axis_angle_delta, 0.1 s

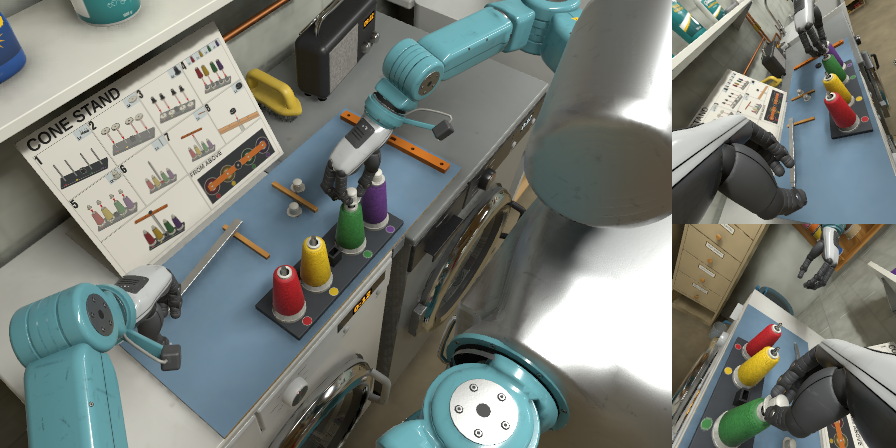R 414 -45 167, 1 2 -100, 34 94 2, 11, tips 16 33 124, 21 57 125, 4 62 126. L 444 313 213, -1 0 -100, -57 82 0, 28, tips 15 -25 125, 21 -68 126, 4 -69 126. Base. Camera 64 435 859, 38 -47 -79, -78 -62 0

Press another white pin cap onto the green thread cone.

right position: 0.0 0.0 -0.4; gripper: 0.0; thumb: 0.2 1.4 -0.4; index: -0.1 -0.6 -0.2; middle: 0.1 -0.8 -0.4
left position: 0.0 0.0 0.0; gripper: 2.8; thumb: 0.0 0.0 0.0; index: 0.0 0.0 0.0; middle: 0.0 0.0 0.0
base: 0.0 0.0 0.0
